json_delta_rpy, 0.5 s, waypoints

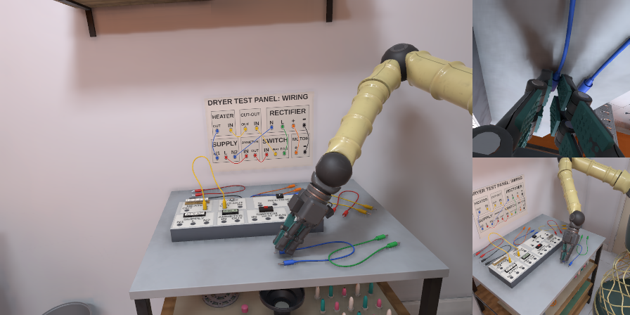R 578 20 34, 35 42 -84, -77 63 0, 10. Camera 176 597 499, 66 -68 -30, -73 -68 -6

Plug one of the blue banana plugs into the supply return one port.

{"arm": {"position": {"x": -1.1, "y": 1.1, "z": 42.4}, "grip": 0.00}}
